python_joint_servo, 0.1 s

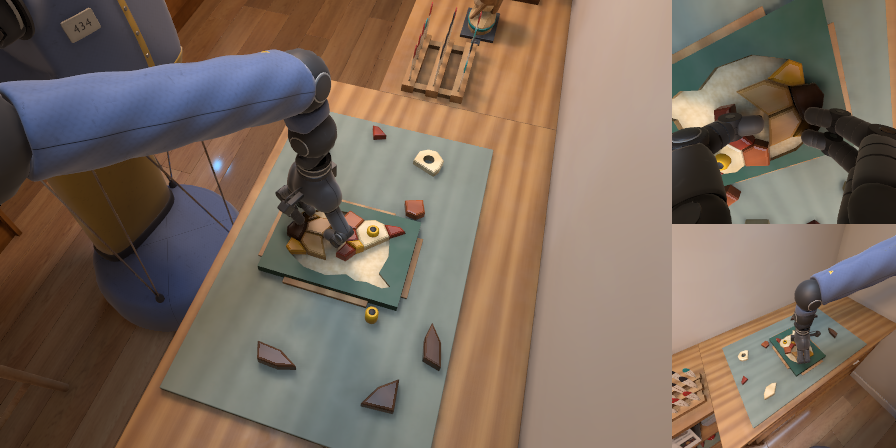R joints 114 28 -120 115 -65 12 10, 681 -96 43, 0 0 -100, -96 27 0, 46, tips 0 -35 159, 15 33 160, -15 33 161. Torso joints 611. Base. Camera 980 -578 893, -26 49 -83, 88 47 0
arm.servo_j([1.995, 0.482, -2.091, 2.007, -1.139, 0.207, 0.178])
arm.gripper.move(0.046)
arm.move_thumb(0.000, -0.035, 0.159)
arm.move_index(0.015, 0.033, 0.160)
arm.move_middle(-0.015, 0.033, 0.161)
torso.move(0.611)
base.move(0.000, 0.000, 0.000)

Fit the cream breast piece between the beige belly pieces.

arm.servo_j([2.002, 0.481, -2.094, 2.007, -1.137, 0.213, 0.179])
arm.gripper.move(0.047)
arm.move_thumb(0.000, -0.036, 0.159)
arm.move_index(0.015, 0.034, 0.160)
arm.move_middle(-0.015, 0.034, 0.161)
